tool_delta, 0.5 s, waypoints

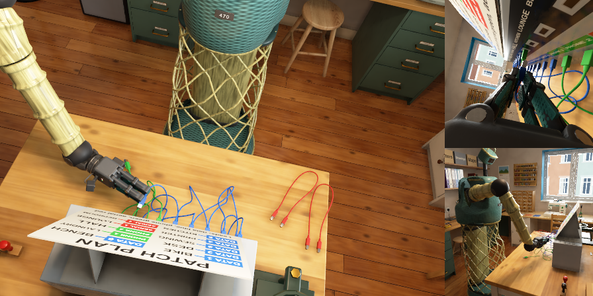R -127 986 393, 87 8 -49, -8 100 3, 11. Base. Camera 1146, 10 86 49, 99 -12 0

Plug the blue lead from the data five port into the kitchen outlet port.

R526508520510482501489 B500500500
